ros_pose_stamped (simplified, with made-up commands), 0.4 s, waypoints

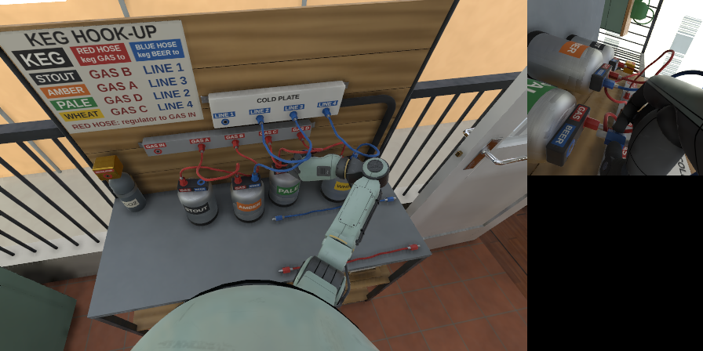R 684 -171 262, 88 30 -38, -30 95 6, 5, tips 22 38 129, 24 70 129, 8 54 76, -14 51 67. Base. Camera 106 -7 903, 63 -5 -78, -9 -100 0
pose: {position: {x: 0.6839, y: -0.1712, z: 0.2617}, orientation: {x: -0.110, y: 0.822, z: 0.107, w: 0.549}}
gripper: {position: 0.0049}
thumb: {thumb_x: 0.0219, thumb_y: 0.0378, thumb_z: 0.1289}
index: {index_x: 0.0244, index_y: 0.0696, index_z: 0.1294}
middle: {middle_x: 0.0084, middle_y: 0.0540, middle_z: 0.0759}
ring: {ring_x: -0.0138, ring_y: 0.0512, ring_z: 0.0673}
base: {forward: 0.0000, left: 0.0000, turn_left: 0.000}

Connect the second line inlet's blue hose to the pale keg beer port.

pose: {position: {x: 0.7291, y: -0.1695, z: 0.2378}, orientation: {x: -0.117, y: 0.830, z: 0.096, w: 0.537}}
gripper: {position: 0.0000}
thumb: {thumb_x: 0.0234, thumb_y: 0.0501, thumb_z: 0.1235}
index: {index_x: 0.0259, index_y: 0.0603, index_z: 0.1248}
middle: {middle_x: 0.0084, middle_y: 0.0535, middle_z: 0.0762}
ring: {ring_x: -0.0138, ring_y: 0.0513, ring_z: 0.0672}
